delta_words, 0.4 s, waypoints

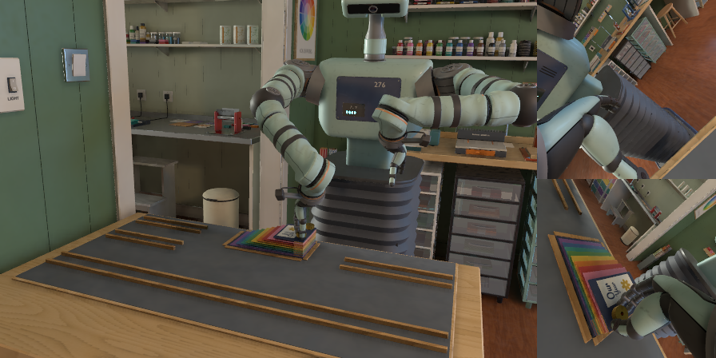R 88 417 1117, -1 100 0, -4 0 100, 18, tips 13 24 104, 21 54 105, 5 55 105. L 321 287 1152, -3 100 4, -38 2 -92, 81, tips 13 25 94, 18 -104 95, 3 -104 96. Base. Camera 1267, 0 24 97, 100 -2 0

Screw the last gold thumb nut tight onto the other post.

R down 1 away 1 cw 46 close 15t502509497i499494498m500496498 L right 0t500500500i500500500m500500500 B500500500
